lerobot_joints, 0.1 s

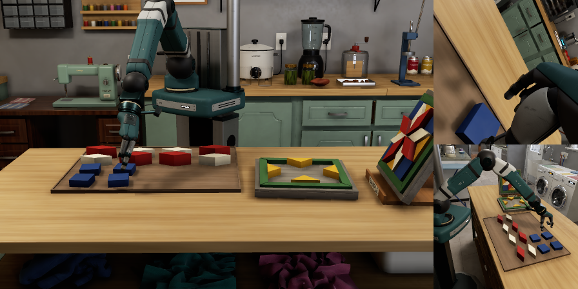R joints -28 43 92 5 -25, 646 307 75, 21 -17 -96, 68 73 2, 45, tips 15 6 124, 15 88 125, 6 44 74. Torso joints 653. Base. Camera 1538 1348 506, -76 -60 -27, -62 79 -1
{"j1.pos": -27.6, "j2.pos": 42.7, "j3.pos": 91.9, "j4.pos": 4.6, "j5.pos": -24.6, "grip.pos": 47, "thumb_x.pos": 15.1, "thumb_y.pos": 5.5, "thumb_z.pos": 124.4, "index_x.pos": 15.5, "index_y.pos": 88.0, "index_z.pos": 125.3, "middle_x.pos": 6.2, "middle_y.pos": 43.6, "middle_z.pos": 74.4, "t1.pos": 652.6, "forward.pos": 0.0, "left.pos": 0.0, "turn_left.pos": 0.0}

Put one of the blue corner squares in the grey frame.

{"j1.pos": -26.4, "j2.pos": 44.0, "j3.pos": 90.6, "j4.pos": 5.7, "j5.pos": -25.1, "grip.pos": 47, "thumb_x.pos": 15.0, "thumb_y.pos": 5.7, "thumb_z.pos": 124.4, "index_x.pos": 15.0, "index_y.pos": 87.8, "index_z.pos": 125.3, "middle_x.pos": 6.2, "middle_y.pos": 43.6, "middle_z.pos": 74.8, "t1.pos": 652.7, "forward.pos": 0.0, "left.pos": 0.0, "turn_left.pos": 0.0}
